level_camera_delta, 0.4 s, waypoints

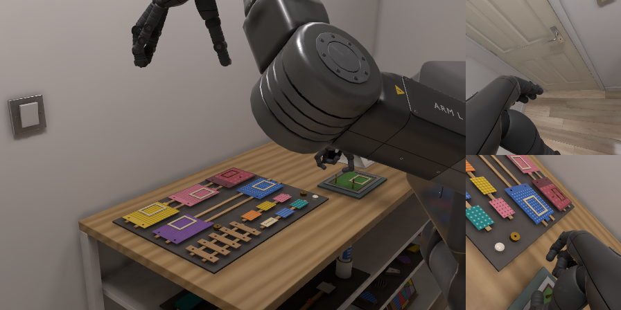R 315 574 1394, -4 100 -8, -93 -1 36, 30, tips 16 16 108, 16 78 109, 7 44 75, -10 40 66, -22 39 59. L -70 115 715, 0 100 0, 100 0 -9, 96, tips 15 12 123, 21 -106 124, 4 -106 125, -13 -107 122, -28 -104 102. Base. Camera 646, 0 35 94, 100 0 0

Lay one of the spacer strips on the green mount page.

R429500439503465499492t499504498i500495498m500500500r500500500l500500500 L500500500 B500500500
